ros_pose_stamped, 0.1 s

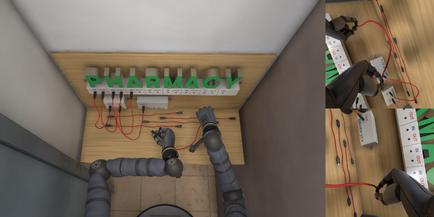R 620 -183 177, 42 -43 -80, 82 56 13, 1, tips 12 35 125, 16 56 126, 7 45 63, -10 43 56, -22 42 51. L 531 57 169, 47 74 -49, -79 60 14, 0, tips 13 -38 124, 16 -59 125, 7 -45 63, -10 -43 56, -22 -42 51. Base. Camera 190 21 1287, 39 1 -92, 2 -100 0
right_pose: {position: {x: 0.6196, y: -0.1832, z: 0.1769}, orientation: {x: 0.462, y: 0.828, z: -0.092, w: 0.303}}
right_gripper: {position: 0.0012}
right_thumb: {thumb_x: 0.0124, thumb_y: 0.0346, thumb_z: 0.1250}
right_index: {index_x: 0.0159, index_y: 0.0564, index_z: 0.1258}
right_middle: {middle_x: 0.0066, middle_y: 0.0451, middle_z: 0.0631}
right_ring: {ring_x: -0.0100, ring_y: 0.0432, ring_z: 0.0558}
right_little: {little_x: -0.0219, little_y: 0.0420, little_z: 0.0507}
left_pose: {position: {x: 0.5311, y: 0.0565, z: 0.1691}, orientation: {x: -0.353, y: 0.787, z: 0.277, w: 0.423}}
left_gripper: {position: 0.0000}
left_thumb: {thumb_x: 0.0133, thumb_y: -0.0378, thumb_z: 0.1239}
left_index: {index_x: 0.0163, index_y: -0.0592, index_z: 0.1248}
left_middle: {middle_x: 0.0066, middle_y: -0.0454, middle_z: 0.0630}
left_ring: {ring_x: -0.0103, ring_y: -0.0429, ring_z: 0.0560}
left_little: {little_x: -0.0218, little_y: -0.0416, little_z: 0.0513}
base: {forward: 0.0000, left: 0.0000, turn_left: 0.000}

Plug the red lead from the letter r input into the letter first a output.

right_pose: {position: {x: 0.6140, y: -0.1550, z: 0.2035}, orientation: {x: 0.413, y: 0.840, z: -0.072, w: 0.344}}
right_gripper: {position: 0.0000}
right_thumb: {thumb_x: 0.0149, thumb_y: 0.0455, thumb_z: 0.1220}
right_index: {index_x: 0.0174, index_y: 0.0472, index_z: 0.1230}
right_middle: {middle_x: 0.0065, middle_y: 0.0452, middle_z: 0.0630}
right_ring: {ring_x: -0.0104, ring_y: 0.0427, ring_z: 0.0560}
right_little: {little_x: -0.0215, little_y: 0.0420, little_z: 0.0507}
left_pose: {position: {x: 0.5384, y: 0.0687, z: 0.1981}, orientation: {x: -0.278, y: 0.814, z: 0.270, w: 0.433}}
left_thumb: {thumb_x: 0.0163, thumb_y: -0.0448, thumb_z: 0.1219}
left_index: {index_x: 0.0172, index_y: -0.0532, index_z: 0.1228}
left_middle: {middle_x: 0.0066, middle_y: -0.0454, middle_z: 0.0620}
left_ring: {ring_x: -0.0107, ring_y: -0.0427, ring_z: 0.0555}
left_little: {little_x: -0.0218, little_y: -0.0416, little_z: 0.0502}
